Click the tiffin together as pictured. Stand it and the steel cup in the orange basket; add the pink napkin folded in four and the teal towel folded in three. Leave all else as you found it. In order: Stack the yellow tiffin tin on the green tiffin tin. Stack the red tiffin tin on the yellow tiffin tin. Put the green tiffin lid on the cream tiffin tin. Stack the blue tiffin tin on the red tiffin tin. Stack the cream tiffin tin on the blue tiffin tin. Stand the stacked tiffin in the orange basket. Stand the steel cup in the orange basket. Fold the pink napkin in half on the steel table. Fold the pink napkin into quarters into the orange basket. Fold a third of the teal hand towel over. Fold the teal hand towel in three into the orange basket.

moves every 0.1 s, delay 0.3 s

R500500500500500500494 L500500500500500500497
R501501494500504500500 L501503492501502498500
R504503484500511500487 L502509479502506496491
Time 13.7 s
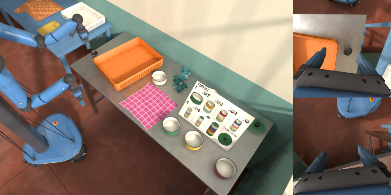C555 R378797454500600500441500581094e308762422 L376768571500600500441500581094e307734539

R505504477500515500500 L501515467501509497500
R506504475500516500489 L501518458500512500487
R506505476500517500500 L501519454499513503500
R506505476500517500493 L502520453499513503494
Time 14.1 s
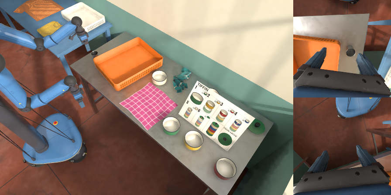C555 R380799448500600500453500588081e307762422 L376772563504600501448501585085e304739534

R506505477500516500500 L502521454499513502500
R506505477499516500500 L502520455500513501495
R504503483499512500500 L501520455500513500500
R501500493 L501520454499512500500
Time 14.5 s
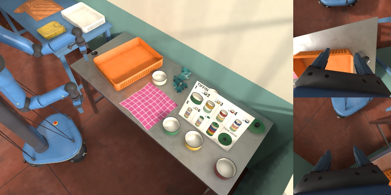C555 R383801437500600501477499597068e306762423 L377781542500600500466500594074e302743524

L502520454499512500500
L502520455500513500500
R500500500 L502520455500513500500
L502520454500513500500
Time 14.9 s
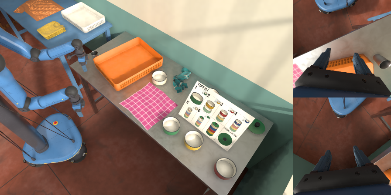C555 R384802433500600500487500599068e307762423 L378790522500600500485500599069e300745515

L502518459499512500500
L501515465499510500500
L501510477500506499500
L500504491
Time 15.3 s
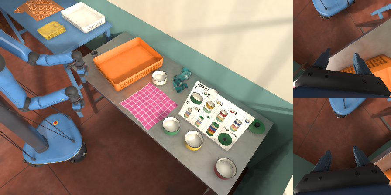C555 R384802433500600500487500599068e307762423 L379798504500600500503500600069e299746509

hold
L500499501499500500500
hold
hold
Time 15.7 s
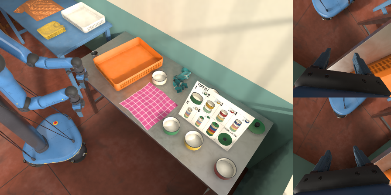C555 R384802433500600500487500599068e307762423 L379802496500600500510500599069e299745505

hold
B500498501
B500495502
B500492502
B500490503
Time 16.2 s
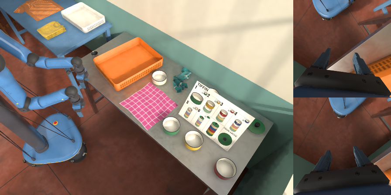C555 R384802433500600500487500599068e307762423 L379802496500600500510500599069e300745505

B500487504
B500485504
B500483505
B500480506
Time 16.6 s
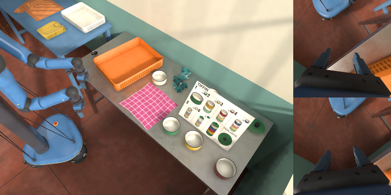C555 R386802431500600500486500599068e310762420 L381802495500600500509500600069e302745502

B500478507
B500476507
B501473508
B501471509
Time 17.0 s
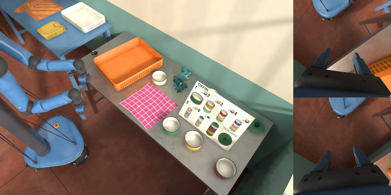C555 R391801426500600500485500599068e315762413 L385801490500600500508500600069e306745495

B500469509
B500467509
B500465510
B500463512
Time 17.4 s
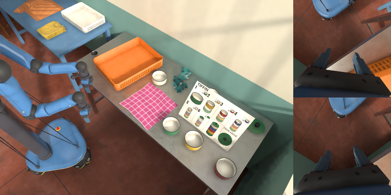C555 R399802420500600500482500598068e324762405 L392802483500600500505500600069e313745486

B501461512
B501460512
B501458513
B501456513
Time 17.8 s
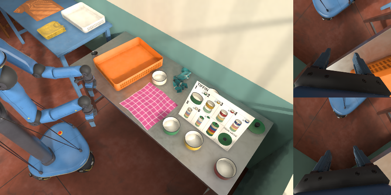C555 R410801411500600500479500598068e336762394 L400801475500600500502500600069e321745475

B501454514
B500453514
B500451514
B501450515
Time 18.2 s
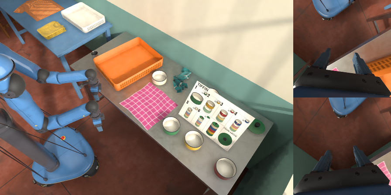C555 R422802404500600500475500597068e347762384 L410802466500600500498500600069e330745465

B501448516
B501448516
B501447516
B501446516
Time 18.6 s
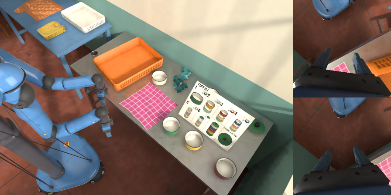C555 R439801392500600500470500596068e367762368 L424801454500600500493500600069e346745447

B501444516
B501444517
B501443518
B501443517
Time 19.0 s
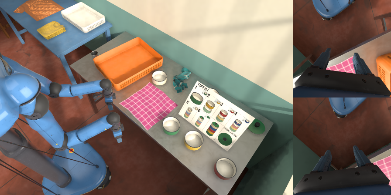C555 R457802382500600500466500594068e386762354 L438802443500600500488500599069e361745432

B501442517
B501442518
B501442518
B501441517
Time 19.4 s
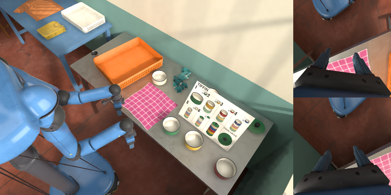C555 R476802372500600500461500592068e408762340 L455802432500600500483500599069e378745417

B501441517
B501441518
B501441518
B501442518
